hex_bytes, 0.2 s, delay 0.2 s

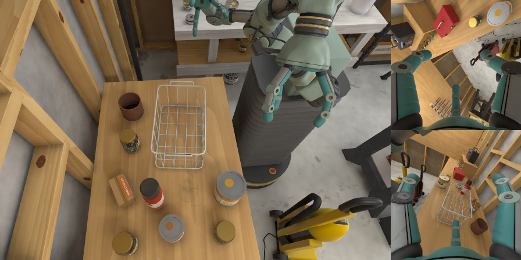R 53 574 817, 8 12 -99, -99 12 -7, 142, tips 0 -82 147, 71 41 147, -71 41 147. L 203 401 273, -11 77 -63, -7 63 77, 103, tips 0 60 147, 51 -30 147, -51 -30 147. Camera 951, 3 87 49, 100 -3 0

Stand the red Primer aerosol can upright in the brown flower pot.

8008008008008008000008008008008008008008008008007FE80D7F08F65258833FC800800800800800800800800800
